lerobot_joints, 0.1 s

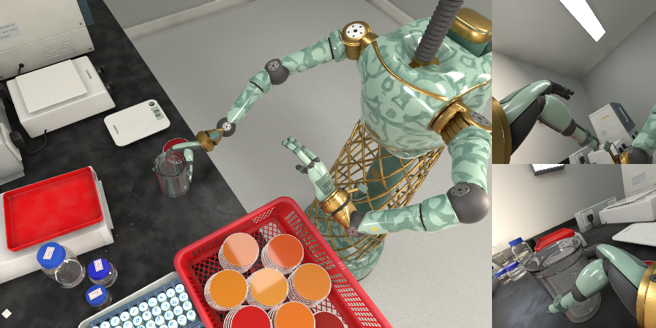R joints 66 28 85 44 -31 19 19, 646 -203 58, 72 59 -38, 64 -77 2, 81, tips 15 -13 102, 19 88 104, 4 81 106. L joints 109 37 36 98 -102 69 34, 420 20 249, 12 -96 -24, -27 20 -94, 81, tips 13 11 103, 18 -89 104, 3 -89 105. Torso joints 658. Camera 790 386 927, -32 -48 -82, -85 52 2
{"right_j1.pos": 66.0, "right_j2.pos": 27.6, "right_j3.pos": 85.3, "right_j4.pos": 43.7, "right_j5.pos": -30.8, "right_j6.pos": 18.7, "right_j7.pos": 18.9, "right_grip.pos": 100, "right_thumb_x.pos": 15.2, "right_thumb_y.pos": -12.6, "right_thumb_z.pos": 102.3, "right_index_x.pos": 18.9, "right_index_y.pos": 88.5, "right_index_z.pos": 104.4, "right_middle_x.pos": 4.1, "right_middle_y.pos": 81.4, "right_middle_z.pos": 106.3, "left_j1.pos": 108.7, "left_j2.pos": 37.2, "left_j3.pos": 36.2, "left_j4.pos": 97.6, "left_j5.pos": -102.4, "left_j6.pos": 68.7, "left_j7.pos": 34.4, "left_grip.pos": 100, "left_thumb_x.pos": 12.7, "left_thumb_y.pos": 10.7, "left_thumb_z.pos": 103.1, "left_index_x.pos": 18.0, "left_index_y.pos": -89.4, "left_index_z.pos": 104.1, "left_middle_x.pos": 2.9, "left_middle_y.pos": -89.4, "left_middle_z.pos": 105.0, "t1.pos": 658.2}

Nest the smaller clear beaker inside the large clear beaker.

{"right_j1.pos": 65.8, "right_j2.pos": 27.5, "right_j3.pos": 85.5, "right_j4.pos": 43.7, "right_j5.pos": -31.1, "right_j6.pos": 18.8, "right_j7.pos": 19.1, "right_grip.pos": 100, "right_thumb_x.pos": 14.2, "right_thumb_y.pos": -14.7, "right_thumb_z.pos": 101.8, "right_index_x.pos": 17.8, "right_index_y.pos": 88.3, "right_index_z.pos": 104.0, "right_middle_x.pos": 4.1, "right_middle_y.pos": 84.9, "right_middle_z.pos": 106.3, "left_j1.pos": 108.7, "left_j2.pos": 37.3, "left_j3.pos": 36.2, "left_j4.pos": 97.7, "left_j5.pos": -102.5, "left_j6.pos": 68.7, "left_j7.pos": 34.3, "left_grip.pos": 100, "left_thumb_x.pos": 12.8, "left_thumb_y.pos": 10.5, "left_thumb_z.pos": 103.2, "left_index_x.pos": 17.9, "left_index_y.pos": -89.7, "left_index_z.pos": 104.0, "left_middle_x.pos": 3.0, "left_middle_y.pos": -89.8, "left_middle_z.pos": 105.5, "t1.pos": 658.1}
